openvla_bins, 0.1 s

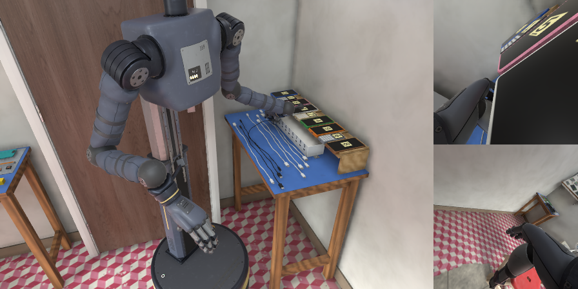R -56 253 815, 5 84 54, 87 22 -43, 96, tips 15 -12 123, 21 106 124, 4 106 125, -13 107 122, -28 104 102. L 318 -129 1666, -6 65 75, 36 72 -60, 0, tips 14 -40 103, 18 -62 108, 7 -45 63, -10 -43 56, -22 -42 51. Base. Camera 830, -5 -84 -54

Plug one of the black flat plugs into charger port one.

128 128 128 128 128 128 255 128 128 128 128 128 128 128 128 128 128 128 128 128 128 128 128 128 128 131 127 128 0 128 128 128 128 128 128 128 128 128 128 128 128 128 128 128 128 128 128
